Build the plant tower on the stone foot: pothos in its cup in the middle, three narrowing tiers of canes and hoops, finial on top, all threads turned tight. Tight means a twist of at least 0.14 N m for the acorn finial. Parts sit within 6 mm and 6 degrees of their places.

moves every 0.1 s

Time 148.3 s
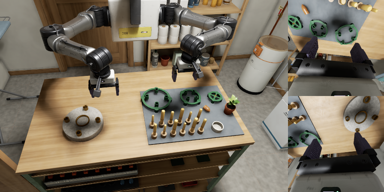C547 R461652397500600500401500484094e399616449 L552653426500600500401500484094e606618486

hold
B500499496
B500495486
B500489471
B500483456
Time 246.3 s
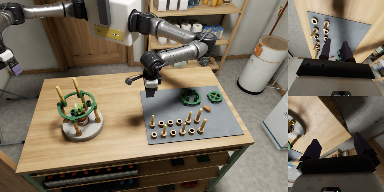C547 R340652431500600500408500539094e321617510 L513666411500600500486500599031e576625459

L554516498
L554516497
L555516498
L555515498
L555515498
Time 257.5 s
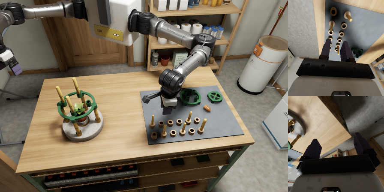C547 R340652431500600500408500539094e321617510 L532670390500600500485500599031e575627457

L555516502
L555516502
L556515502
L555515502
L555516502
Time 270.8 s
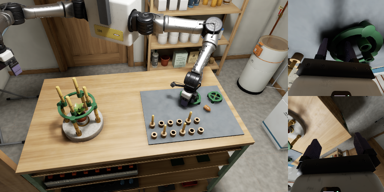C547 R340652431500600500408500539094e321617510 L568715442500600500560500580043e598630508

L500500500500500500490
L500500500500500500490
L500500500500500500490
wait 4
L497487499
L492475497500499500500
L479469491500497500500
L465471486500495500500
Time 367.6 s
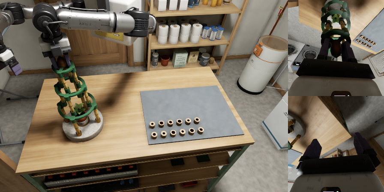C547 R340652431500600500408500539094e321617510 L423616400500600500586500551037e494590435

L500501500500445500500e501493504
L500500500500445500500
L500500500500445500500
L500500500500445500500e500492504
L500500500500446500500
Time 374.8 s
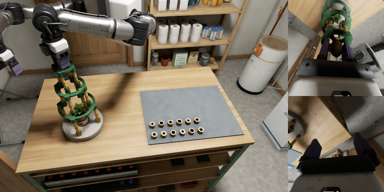C547 R340652431500600500408500539094e321617510 L423616400500600500581499441037e493596432

L500500500500445500500e504484507
L501499500500442500500
L500500500500442501500e502493503
L500500500500441501500
L500500500500441500500e501492504
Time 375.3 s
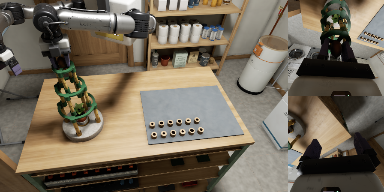C547 R340652431500600500408500539094e321617510 L423616400500600500592500539037e494591435

L500500500500441500500
L500499500500442500500e500491504
L500500500500442500500
L500500500500441500500e499491505
L500500500500441500500
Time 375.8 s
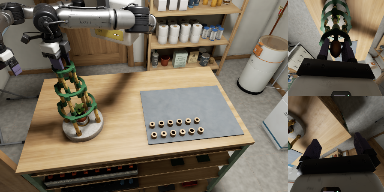C547 R340652431500600500408500539094e321617510 L423616400500600500513500599037e494587437

L500500500500442500500
L500500500500442500500e499491505
L500500500500442500500
L500499501500441500500e498489506
L500500500500442500500
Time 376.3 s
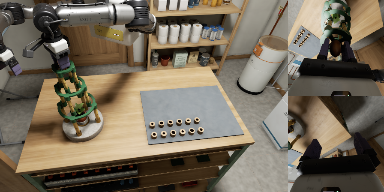C547 R340652431500600500408500539094e321617510 L423616400500600500421500562037e494582439

L500500500500442500500
L500500500500441500500
L500500500500442500500
L500500500500442500500e498490507
L500500500499442500500
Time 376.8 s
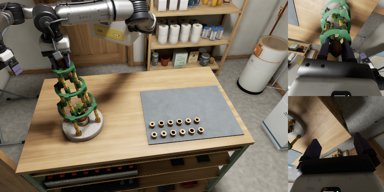C547 R340652431500600500408500539094e321617510 L423616400500600500407500464037e493579441

L500500500499441500500
L500500500500441500500
L500499500500442501500e500498502
L500500500500446500500
L500500500500465500500
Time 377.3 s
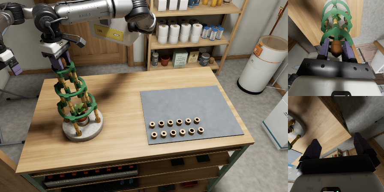C547 R340652431500600500408500539094e321617510 L423616400500600500479500402037e492576444

L500500500500485500500
hold
L500500500500500500494
hold
L500500500
hold
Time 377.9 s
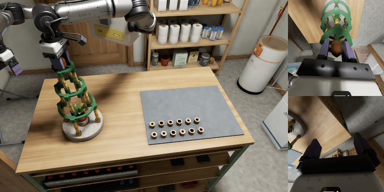C547 R340652431500600500408500539094e321617510 L423616400500600500485500401035e492576444

hold
L500500500500501500494
hold
L500500500500500500494
hold
L500500500500500500494
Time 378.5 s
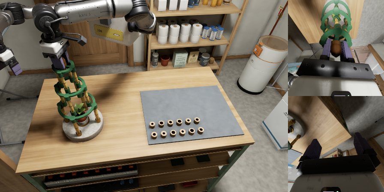C547 R340652431500600500408500539094e321617510 L423616400500600500484500401028e492576444

L500500500500504500500
L500500500500523500500
L500500500500544500500
L500500500500556500500e504509493
L500501500500558500500
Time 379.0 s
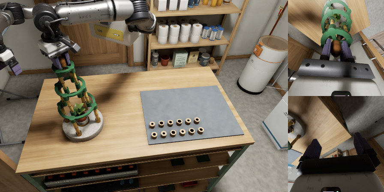C547 R340652431500600500408500539094e321617510 L423616400500600500430500429028e493579442

L500501500500558500500
L500501500500558500500e502509494
L500501500500558500500
L500501500500559500500
L500501500500558499500e500508495
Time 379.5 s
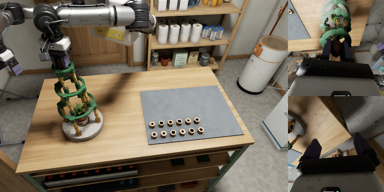C547 R340652431500600500408500539094e321617510 L423616400500600500403500524028e494584438

L500501500500558499500
L499501501500558500500
L500501500501559500500e500508496
L500501500500559499500
L500501500500558499500
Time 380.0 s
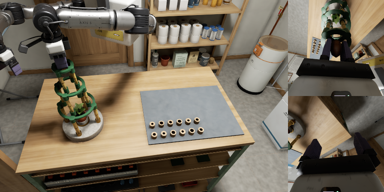C547 R340652431500600500408500539094e321617510 L423616400500600499471501596028e494588436

L500501500500559500500e500507496
L500501500500559500500
L500501500500558500500
L500501500500558499500e499507497
L500501500500558500500
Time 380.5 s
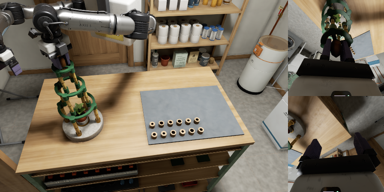C547 R340652431500600500408500539094e321617510 L423616400500600499568500574028e494592434

L500501501500559500500
L500501500500559500500e499506497
L500501500500559499500
L500501500500559499500
L500501500500559500500e500505498
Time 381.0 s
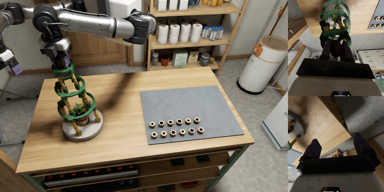C547 R340652431500600500408500539094e321617510 L423616400500600500598499480029e494595433

L500501500501559500500
L500500501500556500500
L500500501500536500500
L500500500500516500500
hold
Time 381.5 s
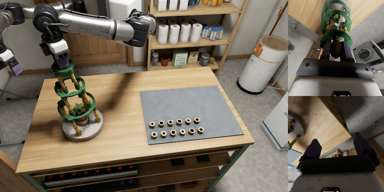C547 R340652431500600500408500539094e321617510 L423616400500600500567500426028e493597432

hold
hold
L500500500500486500500e502495502
L500500500500473500500
L500500500500466500500e503491504
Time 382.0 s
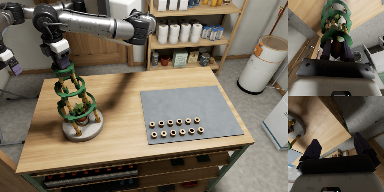C547 R340652431500600500408500539094e321617510 L423616400500600500583500444028e494596432

L500500500500468500500e502488505
L500500500500479500500
L500500500500492500500
hold
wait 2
L500499500500500500514
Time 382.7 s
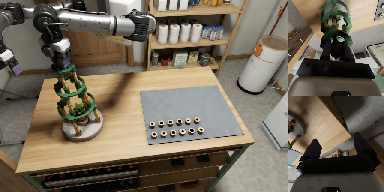C547 R340652431500600500408500539094e321617510 L423617400500600500594500466028e494593434

hold
hold
hold
hold
hold
